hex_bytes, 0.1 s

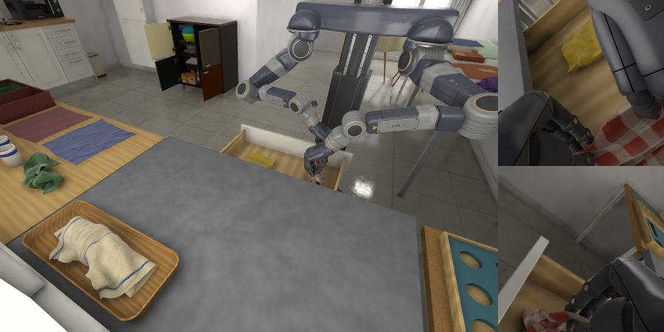R 328 565 782, 10 99 -6, 85 -11 -52, 0, tips 15 33 124, 25 47 125, 4 49 125, -13 48 122, -27 49 110. L 263 567 663, 15 99 -7, 91 -17 -38, 0, tips 14 -35 124, 24 -50 125, 3 -50 126, -12 -47 122, -27 -49 110. Base. Camera 1364, 1 64 77, 100 -1 0

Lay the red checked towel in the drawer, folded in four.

7F47308817C08047FEFFF80080080080080080080080080080080080080080080080D72D86E7A17E77FCFFF800800800800800800800800800800800800800800800800800800
